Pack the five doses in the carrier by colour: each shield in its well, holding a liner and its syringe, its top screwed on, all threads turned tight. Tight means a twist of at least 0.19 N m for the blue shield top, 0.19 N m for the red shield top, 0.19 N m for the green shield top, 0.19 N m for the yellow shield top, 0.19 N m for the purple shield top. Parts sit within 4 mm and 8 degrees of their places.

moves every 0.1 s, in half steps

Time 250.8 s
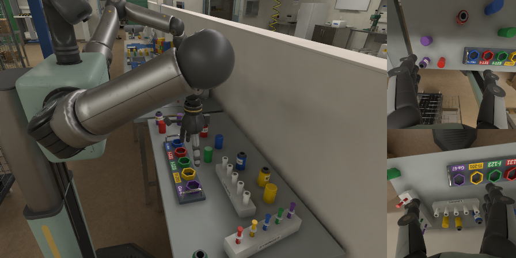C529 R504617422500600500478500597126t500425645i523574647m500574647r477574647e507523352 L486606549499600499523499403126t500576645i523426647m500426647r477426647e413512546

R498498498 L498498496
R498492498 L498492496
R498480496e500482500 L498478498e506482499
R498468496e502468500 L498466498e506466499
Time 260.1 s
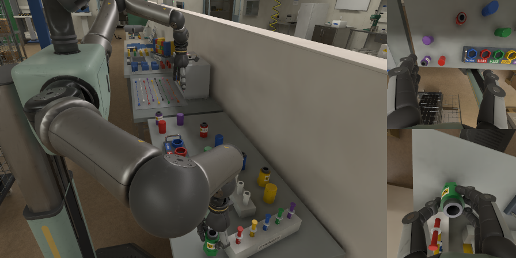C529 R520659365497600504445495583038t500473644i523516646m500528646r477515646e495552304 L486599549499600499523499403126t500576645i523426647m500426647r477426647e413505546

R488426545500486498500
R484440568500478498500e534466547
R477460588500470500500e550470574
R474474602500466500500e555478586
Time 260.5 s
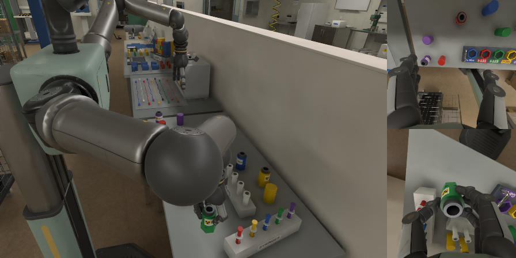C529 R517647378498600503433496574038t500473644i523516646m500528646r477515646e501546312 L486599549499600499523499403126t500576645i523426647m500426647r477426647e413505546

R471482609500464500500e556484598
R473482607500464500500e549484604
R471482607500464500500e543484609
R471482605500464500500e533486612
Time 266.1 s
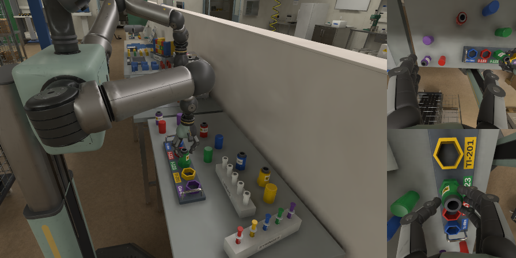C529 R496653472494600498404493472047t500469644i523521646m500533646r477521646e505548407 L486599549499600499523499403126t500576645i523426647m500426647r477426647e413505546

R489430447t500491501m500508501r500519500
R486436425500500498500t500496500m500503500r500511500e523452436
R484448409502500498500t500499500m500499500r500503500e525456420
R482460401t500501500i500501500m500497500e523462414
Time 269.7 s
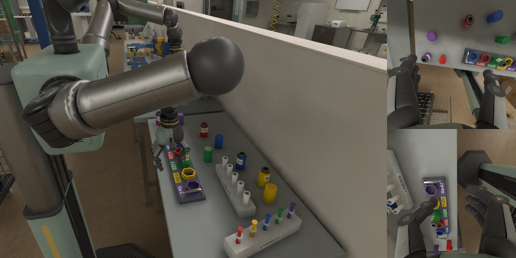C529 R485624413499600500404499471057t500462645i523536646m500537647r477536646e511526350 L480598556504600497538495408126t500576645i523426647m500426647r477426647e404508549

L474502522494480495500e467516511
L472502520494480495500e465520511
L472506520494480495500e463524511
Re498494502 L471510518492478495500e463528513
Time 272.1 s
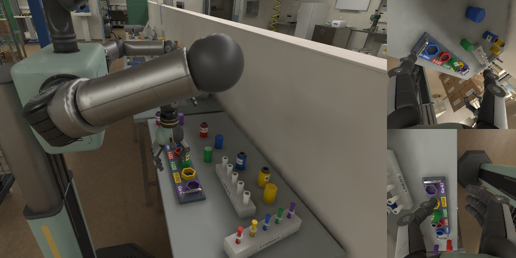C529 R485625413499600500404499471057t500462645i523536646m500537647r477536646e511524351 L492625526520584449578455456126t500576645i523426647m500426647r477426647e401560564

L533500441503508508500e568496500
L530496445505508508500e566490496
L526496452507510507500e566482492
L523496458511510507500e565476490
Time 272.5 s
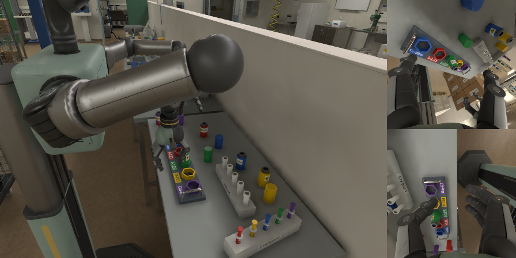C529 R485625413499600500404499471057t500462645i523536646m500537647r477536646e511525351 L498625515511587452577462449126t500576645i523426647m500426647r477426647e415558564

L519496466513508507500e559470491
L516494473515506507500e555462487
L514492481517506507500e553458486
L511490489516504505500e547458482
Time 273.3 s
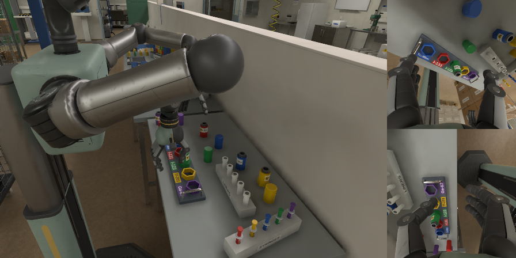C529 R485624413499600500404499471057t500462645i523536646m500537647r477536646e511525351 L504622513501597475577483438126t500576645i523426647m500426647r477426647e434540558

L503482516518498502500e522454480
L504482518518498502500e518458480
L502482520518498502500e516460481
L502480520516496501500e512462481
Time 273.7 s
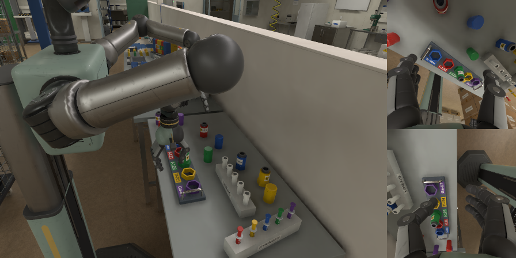C529 R485624413499600500404499471057t500462645i523536646m500537647r477536646e511525351 L505619518500599488578493438126t500576645i523426647m500426647r477426647e437531554

L502482518514496501500e511466483
L499484516512496501500e509472485
L499484516512498499500e509476485
L499486514510498499500e507480487
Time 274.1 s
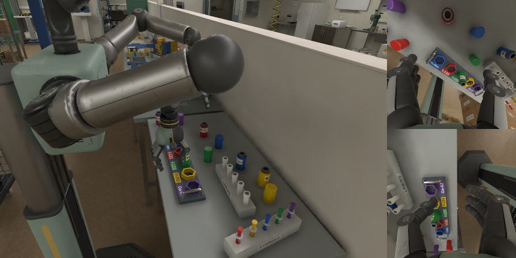C529 R485625413499600500404499471057t500462645i523536646m500537647r477536646e511525351 L505615522500600497579498439126t500576645i523426647m500426647r477426647e438525551

L499488510508498499500e505484490
L499492506e505488492
L498496502502498500500
hold
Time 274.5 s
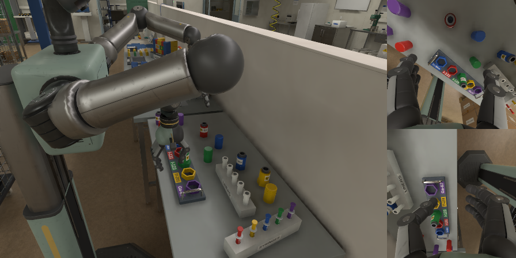C529 R485624413499600500404499471057t500462645i523536646m500537647r477536646e511525351 L505614524500600500580500440126t500576645i523426647m500426647r477426647e438522549

hold
L498484498t500498500i500502500m500502500r500502500
L500472500t500495500i500505500m500505500r500505500
L505474510502500502500t500492500i500508500m500508500r500508500
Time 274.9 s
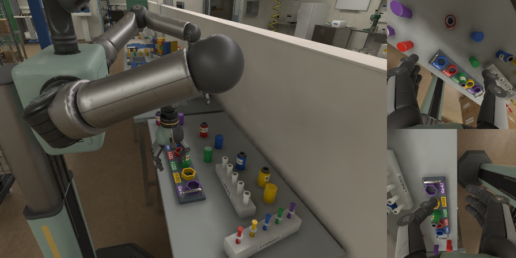C529 R485624413499600500404499471057t500462645i523536646m500537647r477536646e511525351 L506611524500600500580500440124t500572645i523430647m500430647r477430647e437521549

L512490519502498502500t500490500i500510500m500510500r500510500
L521516530502496502500t500490500i500510500m500510500r500510500
L525544540502496502500t500492500i500510500m500510500r500510500
L530564550502494502500t500493500i500510500m500510500r500510500
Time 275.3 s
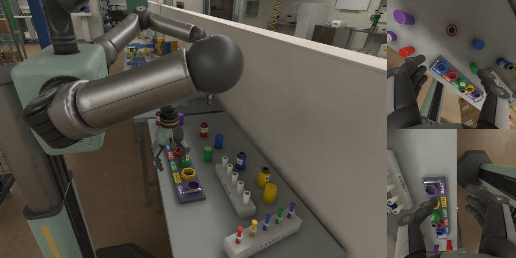C529 R485624413499600500404499471057t500462645i523536646m500537647r477536646e511525351 L511617532498600501582502442101t500561646i523443647m500443647r477443647e441523548

L535572557502494502500t500494500i500511500m500511500r500511500
L535574557502494502500t500493500i500511500m500511500r500511500
L533574553502494502500t500493500i500511500m500511500r500511500e547554492
L525572540t500492499i500510500m500510500r500510500e540558495
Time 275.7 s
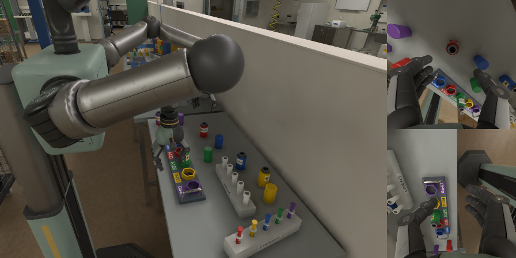C529 R485624413500600500404499471057t500462645i523536646m500537647r477536646e511525351 L519634544496600502584504446080t500554646i523456647m500456647r477456647e450532547

L516568527502496500500t500491499i500505500m500505500r500505500e530558497
L507556513t500490500i500503500m500503500r500503500e522548498
L501546506t500490500
L500528500t500495500i500505499m500505499r500505499
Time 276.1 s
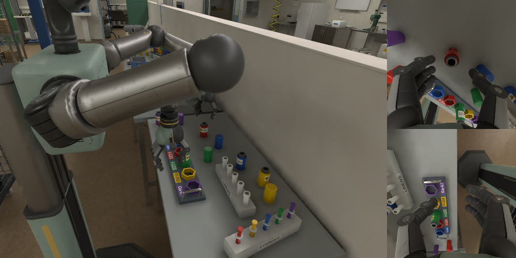C529 R485624413499600500404499471057t500462645i523536646m500537647r477536646e511525351 L520646547495600502585505447066t500544645i523460647m500460647r477460647e455542547

L498514498t500502500i500501500m500501500r500501500
Lt500500499
L498498496502500500500t500499500i500499500m500499500r500499500
Lt500487498i500506499m500506499r500506499
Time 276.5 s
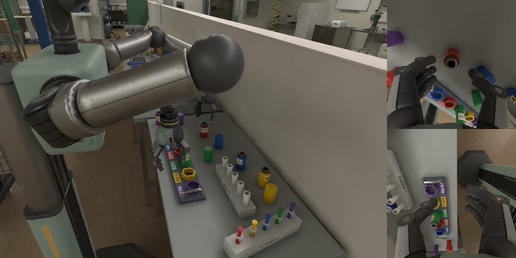C529 R485624413499600500404499471057t500462645i523536646m500537647r477536646e511525351 L520647547496600503585505447064t500543645i523462647m500462647r477462647e455543547

Lt500499500i500499500m500499500r500499500
L498500498t500498500i500500501m500500501r500500501
L498508498t500499500i500501500m500501500r500501500
L496518496t500493500i500505500m500505500r500505500e502520502
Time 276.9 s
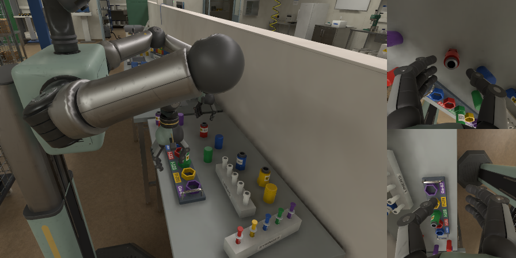C529 R485624413499600500404499471057t500462645i523536646m500537647r477536646e511525351 L520648547496600503585505447057t500539645i523464647m500464647r477464647e455543546

L494532495t500499501i500501500m500501500r500501500e502532504
L494542495t500500501
L496546494t500501500i500499500m500499500r500499500
L498546496500500498500t500498500i500502500m500502500r500502500
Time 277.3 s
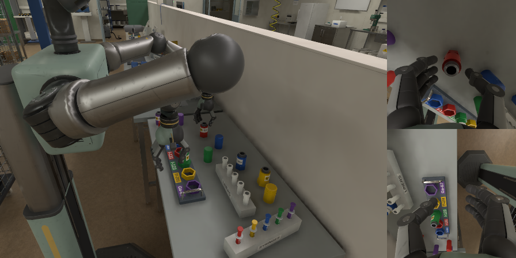C529 R485624413499600500404499471057t500462645i523536646m500537647r477536646e511525351 L520658547496600503585505447055t500537645i523464647m500464647r477464647e456549547

L498542496t500496500e506534499
L498532498t500487497i500507499m500507499r500507499
L498522498t500499500i500501500m500501500r500501500
L498510498t500501500i500501500m500501500r500501500
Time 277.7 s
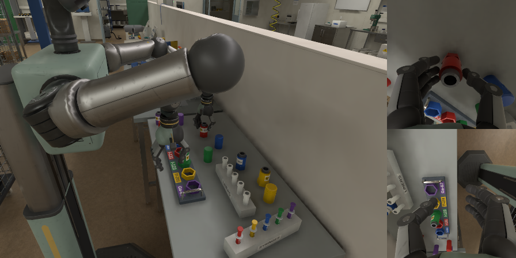C529 R485624413499600500404499471057t500462645i523536646m500537647r477536646e511524351 L520665547496600502585504447045t500531644i523468646m500468646r477468646e457555547

Lt500504501i500499500m500499500r500499500
L498498498
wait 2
L498500496t500496500i500503500m500503500r500503500
Lt500495500i500505500m500505500r500505500
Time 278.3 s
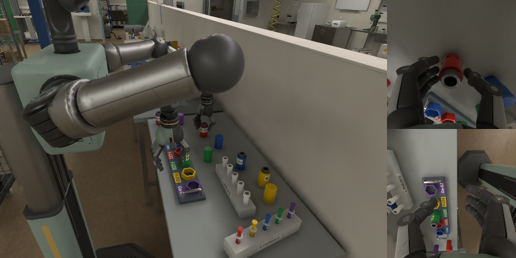C529 R485624413499600500404499471057t500462645i523536646m500537647r477536646e511524351 L519665547496600502585504447047t500533645i523468646m500468646r477468646e457555547

Lt500495500
Lt500495500i500505500m500505500r500505500
Lt500499500i500505500m500499500r500505500
Li500505500r500505500
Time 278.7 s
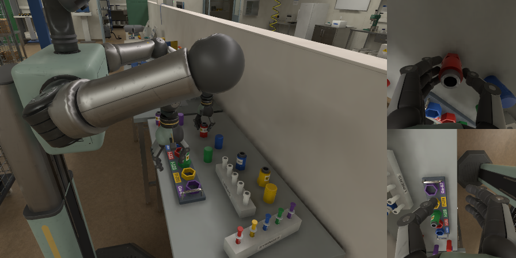C529 R485624413499600500404499471057t500462645i523536646m500537647r477536646e511524351 L519665546496600502585504447041t500530645i523474646m500471647r477474646e457555547

Li500505500r500505500
Li500505500r500505500
Li500505500r500505500
Li500505500r500505500
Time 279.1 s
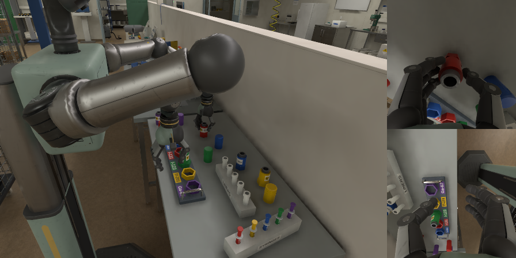C529 R485624413499600500404499471057t500462645i523536646m500537647r477536646e511524351 L519665546496600502585504447043t500530645i523480646m500469647r477480646e457555547

Li500505500r500505500
Li500502500r500505500
Lt500493498i500502499m500503499r500502499
Lt500481494i500508497m500509498r500507497
Lt500471489i500513495m500515497r500512495
Lt500477492i500511496m500511498r500510496
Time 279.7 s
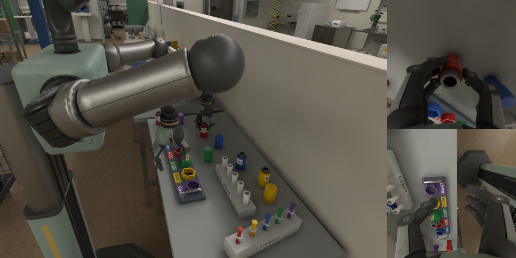C529 R485624413499600500404499471057t500462645i523536646m500537647r477536646e511524351 L520666546496600502585504447038t500527644i523484646m500471646r477484646e457555547

Li500511496m500512497r500511496
Lt500477492i500512496m500513497r500511496
Lt500474490i500514495m500515497r500513496
Lt500471488i500515494m500516496r500514495
L496494498t500469487i500515494m500517496
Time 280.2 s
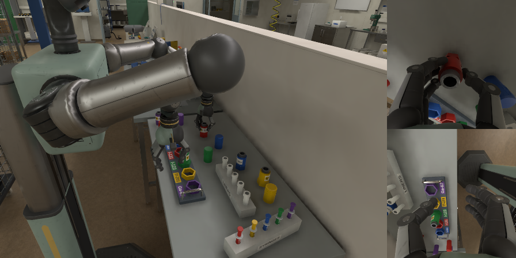C529 R485624413499600500404499471057t500462645i523536646m500537647r477536646e511524351 L520666546496600502585504447038t500527644i523484646m500472646r477486646e457555547

L496482496
L496466494500498500500
L492444481500492500500
L483428461500486498500
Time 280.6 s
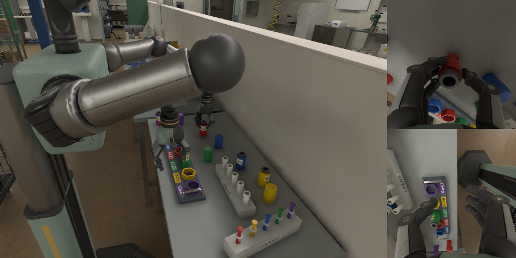C529 R485624414499600500404499471057t500462645i523536646m500537647r477536646e511524351 L518661546496600502586505450037t500526644i523484646m500471647r477485646e455553548

L471434438500476498500
L460452425500466500500
L455464415500464500500
L455466415498462500500
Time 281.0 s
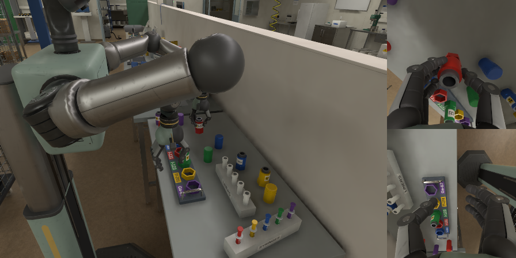C529 R485624413499600500404499471057t500462645i523536646m500537647r477536646e511524351 L511650531497600502595504470037t500526644i523484646m500471647r477485646e449549552

L455466415498462500500t500471487i500516493m500518494r500514494e494480501
L455466413500462500500e505470492
L455466413500462500500e507478491
L455466413498462502500e511476489
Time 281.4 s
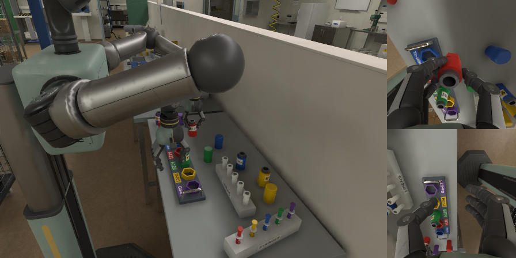C529 R485624413499600500404499471057t500462645i523536646m500537647r477536646e511525351 L503645515497600501600503494037t500526644i523484646m500471646r477485646e448545552

L457468417498464502500e517472485
L459474421498464500500e517478485
L464494435498470500500e519498486
L474516452500478502500e525512486
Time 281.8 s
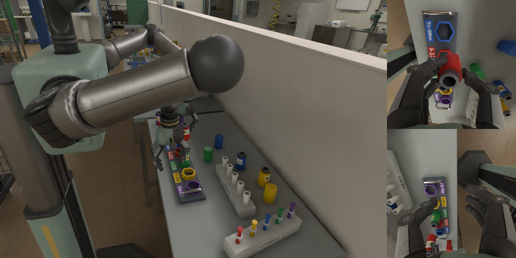C529 R485624413499600500404499471057t500462645i523536646m500537647r477536646e511525351 L493641497497600499597504523037t500526644i523484646m500471646r477485646e451541549

L484534473500488502500e523520488
L493538489e517520491
L498526498
L498510498
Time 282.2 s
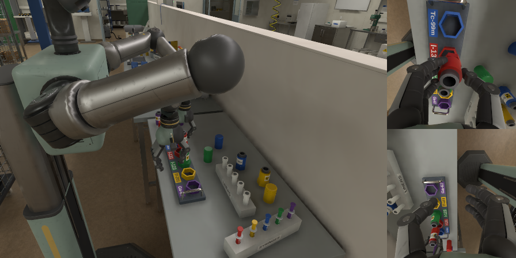C529 R485625413499600500404499471057t500462645i523536646m500537647r477536646e511525351 L491649494496600499596505528037t500526644i523484646m500471646r477485646e454545548

hold
hold
hold
hold
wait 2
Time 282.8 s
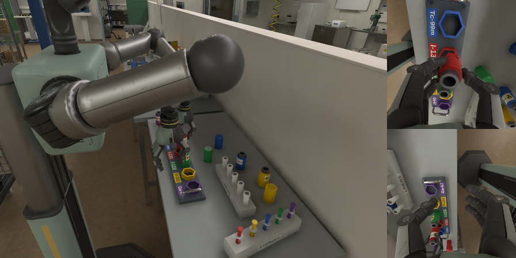C529 R485624413499600500404499471057t500462645i523536646m500537647r477536646e511525351 L491650494496600499596504528037t500526644i523484646m500471646r477485646e454545548

hold
L492500497500496500500
L486508495500494500500
L484512495500496502500
L490512497500498502500
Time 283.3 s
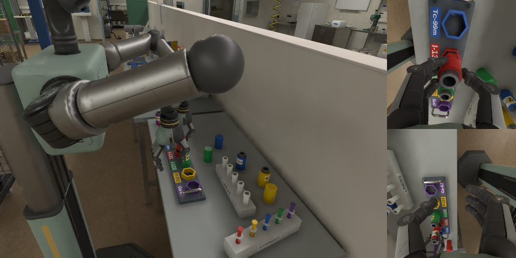C529 R485624413499600500404499471057t500462645i523536646m500537647r477536646e511525351 L489652493495600499595505530037t500526644i523484646m500471646r477485646e454547548

L496512496
L498510496
L498506496
L498502498
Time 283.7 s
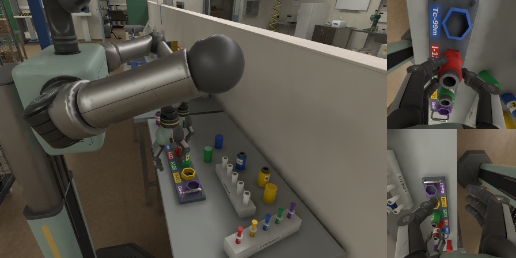C529 R485624413499600500404499471057t500462645i523536646m500537647r477536646e511525351 L489656493495600499595505531037t500526644i523484646m500471646r477485646e455549548

L498500498
hold
L498492498
hold
hold
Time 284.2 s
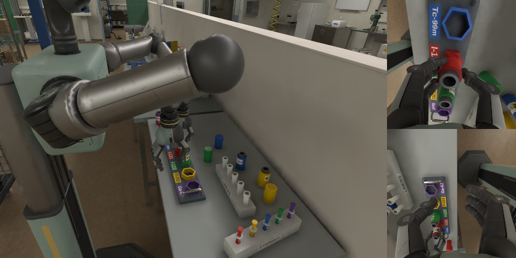C529 R485624413499600500404499471057t500462645i523536646m500537647r477536646e511525351 L488657493495600498595505531037t500526644i523484646m500471646r477485646e455550548

hold
L498500498
L498506498
L498510498
L498508498
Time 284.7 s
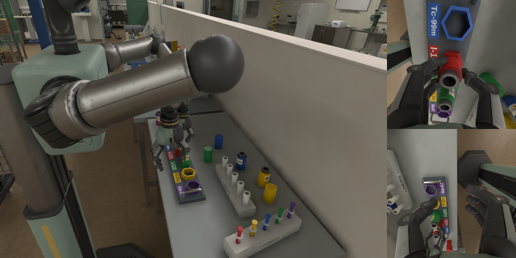C529 R485624413499600500404499471057t500462645i523536646m500537647r477536646e511525351 L488659493495600498595505531037t500526644i523484646m500471646r477485646e455551547

L498502498
hold
hold
L498500498t500478492i500512495m500514496r500510496
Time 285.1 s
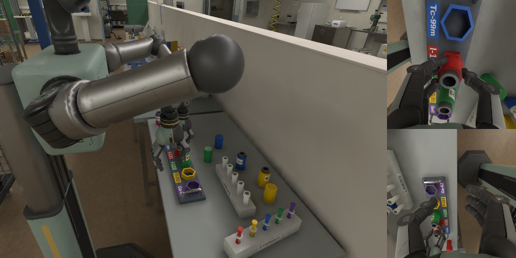C529 R485624413499600500404499471057t500462645i523536646m500537647r477536646e511525351 L488660493495600498595505531037t500526644i523484646m500471646r477485646e456552547

Lt500492498i500504499m500505499r500503499
Lt500501500i500499500m500499500r500499500
L498496498
L498484498i500499500m500499500r500499500
L498468498
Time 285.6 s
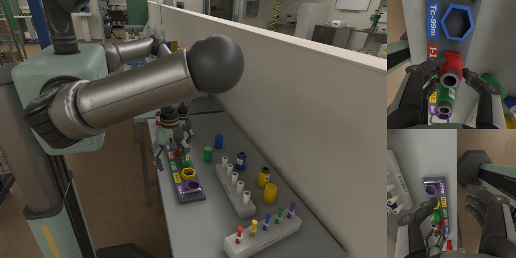C529 R485625413499600500404499471057t500462645i523536646m500537647r477536646e511525351 L489659493495600499595505531042t500529645i523481647m500469646r477483646e456551547

L506446496t500501500i500499500m500498500r500498500e498466498
L517430493t500505500i500494500m500494500r500493500
L541432487500504500500t500510500i500486499m500491500r500485500
L563446483t500512500i500483500m500489500r500482500
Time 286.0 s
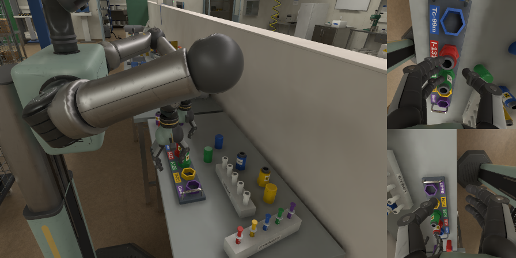C529 R485624413500600500404499471057t500462645i523536646m500537647r477536646e511525351 L493646492495600499595505530050t500532645i523475647m500464646r477476647e456544546

L586466477500506500500t500510500i500486500m500491500r500485500
L600484474500508500500t500506500m500495500
L602494473500508500500t500502500m500499500e565492432
L600496474502506498500m500501500
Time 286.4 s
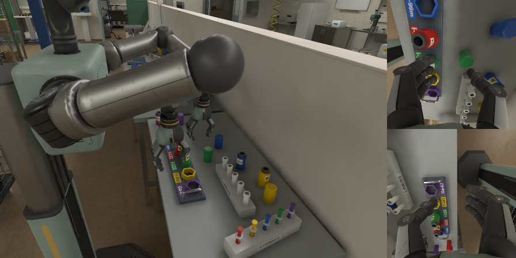C529 R485625413499600500404499471057t500462645i523536646m500537647r477536646e511525351 L514642487494600498597506525067t500541645i523462647m500457646r477462647e468541534

L600494474502506498500m500502500
L600494474500508498500m500503500
L600496476500508498500m500503500
L604496475500506498500m500503500
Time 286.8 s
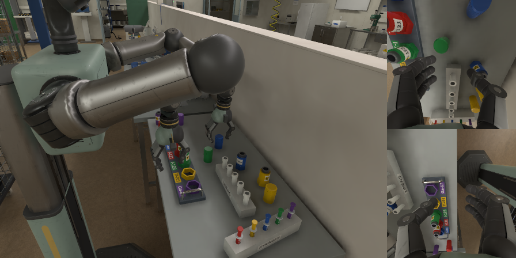C529 R485624413500600500404500471057t500462645i523536646m500537647r477536646e511525351 L536642481494600499598506520064t500541645i523461647m500459646r477462647e480542517

L602496475502506498500
L598498476502506498500e545522370
L583510479502506498500
L565524485502504496500
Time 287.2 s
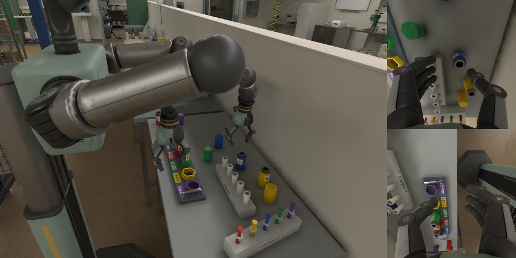C529 R485625413499600500404499471057t500462645i523536646m500537647r477536646e511524351 L557643475494600500599506515063t500541645i523461647m500461646r477462647e490547491

L540536493500502496500
L516538499
L502528504
L496514504
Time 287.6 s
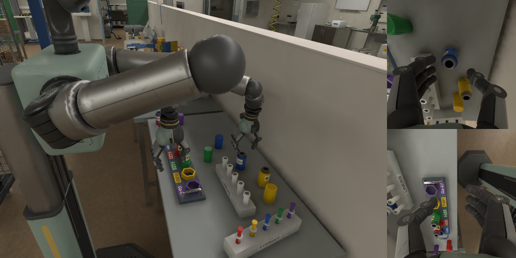C529 R485624413499600500404499471057t500462645i523536646m500537647r477536646e511524351 L563651474495600499599505514063t500541645i523461647m500461646r477462647e491558479

hold
hold
L494498501
hold
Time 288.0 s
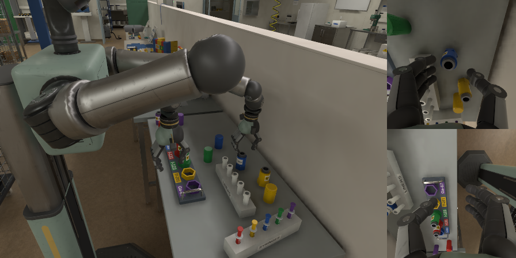C529 R485625413499600500404499471057t500462645i523536646m500537647r477536646e511525351 L563651474495600499599505514063t500541645i523461647m500461646r477462647e491558479

hold
R498498500500500498500
L492498503
L490498505
L490498505
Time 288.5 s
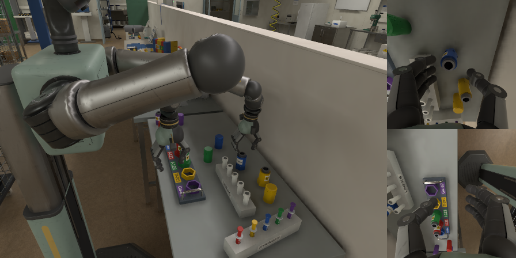C529 R485624413500600500404500471057t500462645i523536646m500537647r477536646e511524351 L563651474495600499599505514063t500541645i523461647m500461646r477462647e491558479

hold
hold
hold
L490508499t500496500i500503500m500503500r500503500
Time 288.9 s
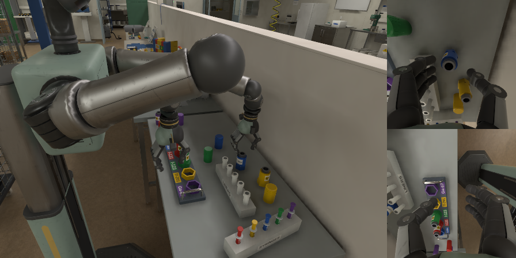C529 R485624413500600500404500471057t500462645i523536646m500537647r477536646e511524351 L563652475495600499599505514062t500541645i523462647m500461646r477462647e491558480

L486522497i500502500m500502500r500502500
L486538497t500485498i500508499m500507499r500508499
L488546497t500498500i500502500m500502500r500502500
L490546497t500499500
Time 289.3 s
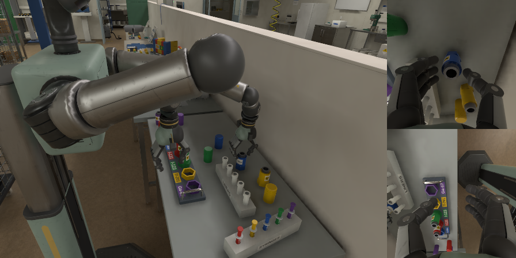C529 R485624413500600500404500471057t500462645i523536646m500537647r477536646e511524351 L561660474495600499599505514050t500533644i523466646m500465646r477466646e491562481

L494538499t500502501i500501501m500502501r500501501
L494526501i500502500
L494514501
Lm500501500r500501500
